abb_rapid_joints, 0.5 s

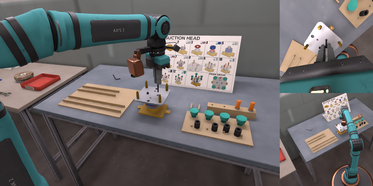R joints 11 -2 100 0 82 -165, 625 -113 982, 0 0 -100, -44 -90 0, 9. Camera 60 -453 1315, 68 53 -51, 58 -81 -8
MoveAbsJ [11.4,-2.1,99.7,0.2,82.2,-165.3], vmax, fine, tool0;
g_MoveTo 8.5;

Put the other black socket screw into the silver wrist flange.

MoveAbsJ [11.3,-2.2,100.9,0.2,81.0,-165.2], vmax, fine, tool0;
g_MoveTo 0.0;
